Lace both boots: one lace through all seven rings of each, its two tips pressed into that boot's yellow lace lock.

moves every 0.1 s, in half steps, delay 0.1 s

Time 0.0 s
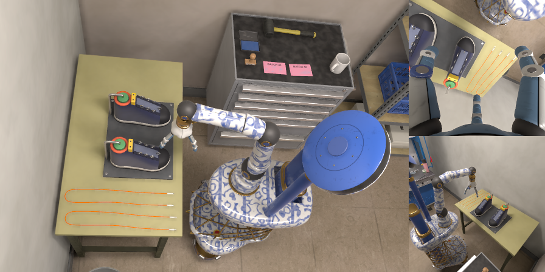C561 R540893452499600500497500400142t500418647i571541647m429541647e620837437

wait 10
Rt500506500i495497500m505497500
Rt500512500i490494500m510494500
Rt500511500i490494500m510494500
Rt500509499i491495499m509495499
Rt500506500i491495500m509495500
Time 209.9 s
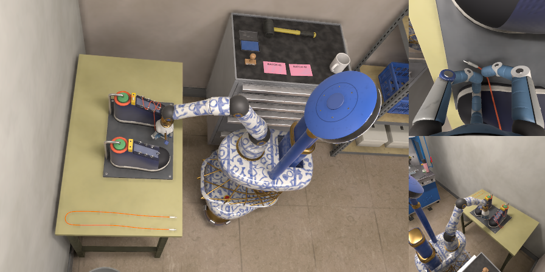C561 R525974495492600503409492541012t500506626i516509633m485508633e601873487

Rt500517481
Rt500513483
hold
hold
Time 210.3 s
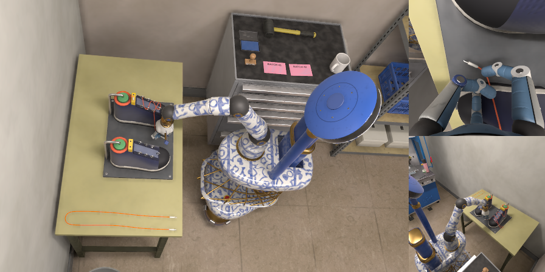C561 R525974495492600503409492541025t500527605i516509633m485508633e601873487

R501504499
R503512500
R504520499500502500500
R504524499
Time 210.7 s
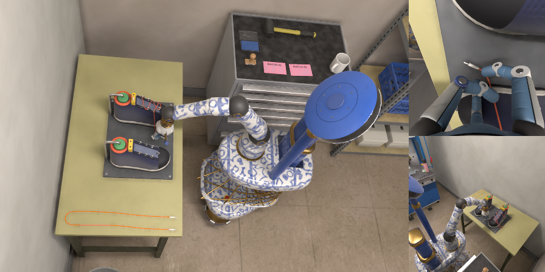C561 R526976495493600503409492541026t500529602i516509633m485508633e601873487

R503524500
R503520500
R500514500
R500508500t500500499
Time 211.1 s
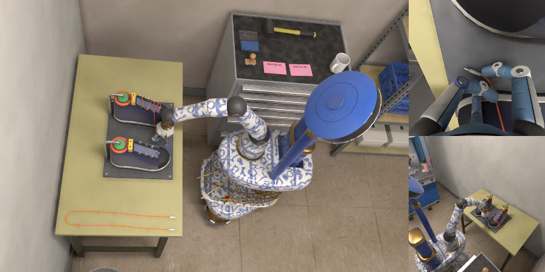C561 R526981495493600504409492542026t500528602i516509633m485508633e599874486

R500504500t500499498
hold
hold
Rt500500501i492496502m508496502
Ri491495500m509495500
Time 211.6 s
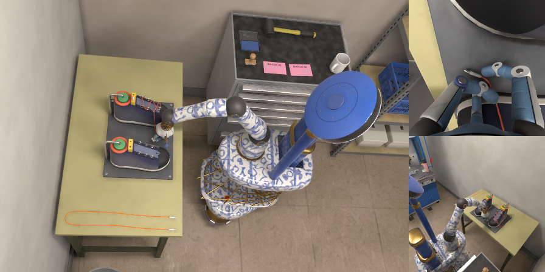C561 R526981494493600504409492542026t500528600i516509633m485508633e598875486

Ri490495498m510495498
Rt500501501i489494496m511494495
Ri489495495m512495494
Rt500500501i489496495
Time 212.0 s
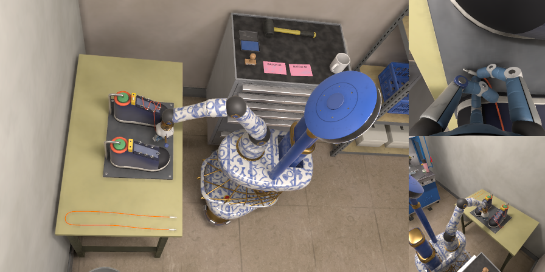C561 R526981495492600504409492542014t500528602i508503634m492503634e598875486

Rt500500499m512498493
Rt500499498i489498494
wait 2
R501492499500498500500
R500480500500494503500
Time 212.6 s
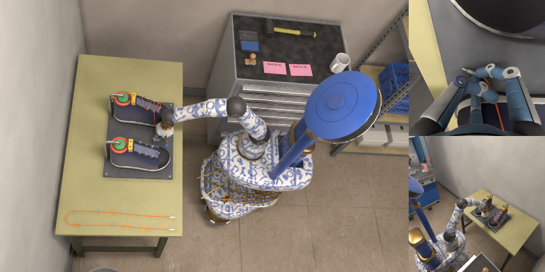C561 R526981495492600504409492541013t500528600i508502635m492501635e598875486

R499460501498480504500
R496444501496462504500
R490430501494438508500
R487424501495422513500
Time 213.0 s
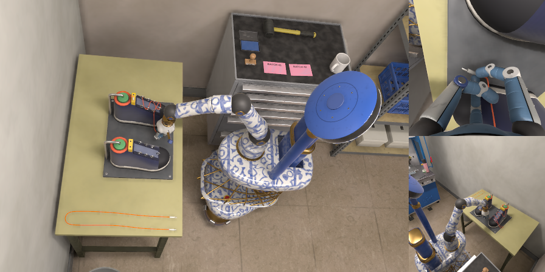C561 R525971494489599500403489521013t500527600i508502635m492501635e603872489

R489422502496414517500
R487422501498412521500
R487424504500412524500
R486428508503412527500
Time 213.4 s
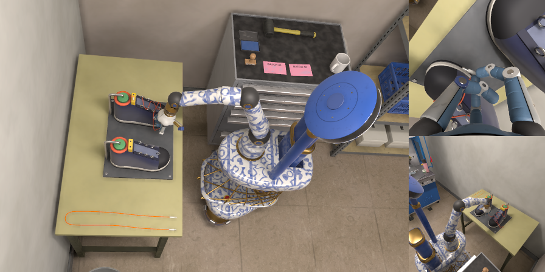C561 R522954494479597487412475459013t500528600i508502635m492501635e611867495

R484440521504414529500
R479452536506416533500
R475466550508416536500
R472474561511420536500
